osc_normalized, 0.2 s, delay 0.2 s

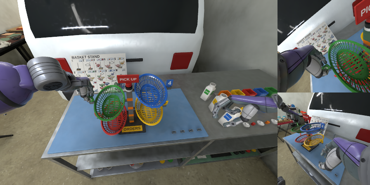R 310 -331 1054, -17 47 -87, 94 34 1, 23, tips 15 28 125, 24 66 125, 6 66 125, -10 40 66. L 495 184 1038, 0 0 -100, -100 2 0, 18, tips 15 -31 124, 23 -64 125, 6 -64 125, -10 -40 66. Base. Head -6 44. Camera 135 -9 1387, 72 -8 -69, -11 -99 0

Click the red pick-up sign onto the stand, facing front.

[0.180, 0.144, 0.119, -0.142, -0.022, -0.089, 0.55, 0.000, 0.000, 0.000, 0.000, 0.000, 0.000, 0.000, 0.000, 0.000, 0.000, 0.000, 0.000, -0.066, 0.052, 0.100, -0.041, 0.017, -0.028, 0.61, 0.000, 0.008, 0.000, 0.000, 0.000, 0.000, 0.000, 0.000, 0.000, 0.000, 0.000, 0.000, 0.000, 0.000, 0.000, 0.000, 0.000]
